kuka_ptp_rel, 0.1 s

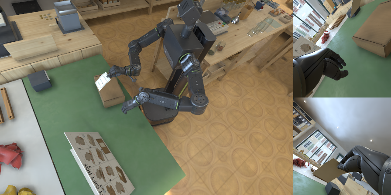R joints 55 3 -75 92 -42 -73 83, 601 113 232, 88 11 -45, 46 1 89, 0, tips 13 38 104, 14 46 105, 5 38 53, -9 36 47, -18 35 43. L joints 112 73 -124 113 64 -47 47, 519 324 133, 0 0 -100, -100 8 0, 12, tips 13 -27 104, 18 -51 106, 3 -52 106, -11 -52 102, -23 -54 92. Torso joints 693. Base. Camera 672 762 1036, -29 -46 -84, -94 29 16

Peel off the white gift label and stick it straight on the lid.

R: PTP_REL {A1 -0.03, A2 0.16, A3 0.03, A4 0.25, A5 0.01, A6 -0.05, A7 -0.03}
L: PTP_REL {A1 0.06, A2 -0.02, A3 0.03, A4 0.18, A5 -0.12, A6 -0.16, A7 0.19}
L: GRIP(12.0)
SET_base({forward -9.7, left 5.0, turn_left -1.93})
